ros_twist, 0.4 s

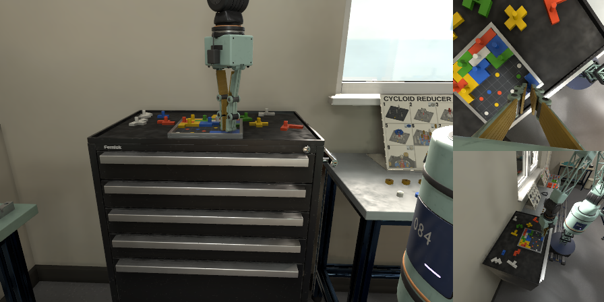R 490 -416 45, 0 0 -100, -66 75 0, 11. Base. Camera 454 425 232, 5 -95 -31, -100 -5 0

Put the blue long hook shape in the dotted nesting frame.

twist: {linear: {x: 0.000, y: 0.000, z: 0.000}, angular: {x: 0.00, y: 0.00, z: 0.00}}
gripper: {position: 0.022}
cmd_vel: {linear: {x: 0.000, y: 0.000}, angular: {z: 0.000}}
